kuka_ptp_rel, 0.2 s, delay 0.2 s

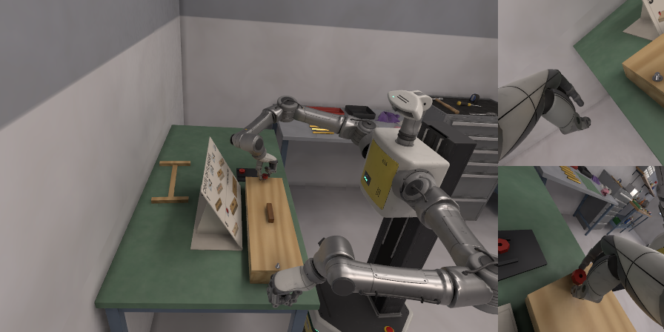R joints 89 49 -89 81 -69 112 17, 547 -204 85, 0 1 -100, -85 -53 -1, 21, tips 14 25 134, 16 77 135, 7 47 80, -11 43 71. L joints 39 93 -39 94 -90 51 -169, 598 478 103, 0 0 -100, -100 8 0, 14, tips 15 -29 134, 16 -72 135, 7 -47 80, -11 -43 71. Torso joints 614. Base. Camera 799 1021 866, -12 -85 -51, -99 10 7

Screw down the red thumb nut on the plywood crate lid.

R: PTP_REL {A1 1.31, A2 0.25, A3 -0.23, A4 4.33, A5 -5.90, A6 -0.25, A7 -9.80}
R: GRIP(20.8)
